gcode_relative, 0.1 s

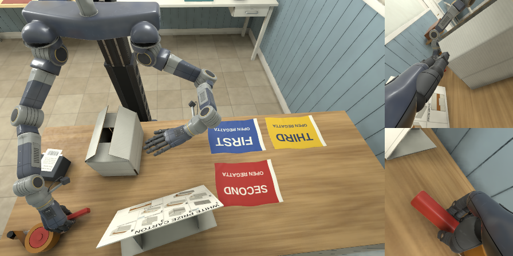R 701 -147 832, 0 0 -100, 88 48 0, 15, tips 18 30 124, 23 61 126, 4 60 125, -13 59 121, -27 57 109. L 452 291 1018, 6 -28 -96, -24 93 -29, 30, tips 56 -104 74, 27 -143 97, 4 -153 102, -18 -145 97, -40 -124 84. Base. Camera 833 351 1745, -54 6 -84, 6 100 3

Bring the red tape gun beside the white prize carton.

T1 G91 G1 X-0.2 Y-0.1 Z2.7 A0.0 B0.0 C0.0 S0.4
